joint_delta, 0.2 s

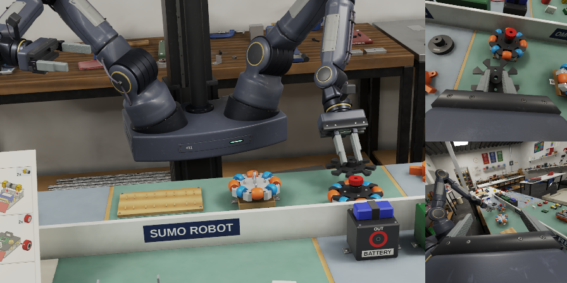R joints -42 -27 -85 104 42 90 74, 306 -361 340, 50 86 -7, 86 -51 -10, 110. L joints 24 29 16 122 21 -21 130, 531 249 75, 73 -7 -68, -9 -100 0, 27. Torso joints 524. Base. Camera 1892 -384 717, -91 20 -37, 23 97 -5

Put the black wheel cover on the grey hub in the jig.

L377414410493637583426494 B500500500
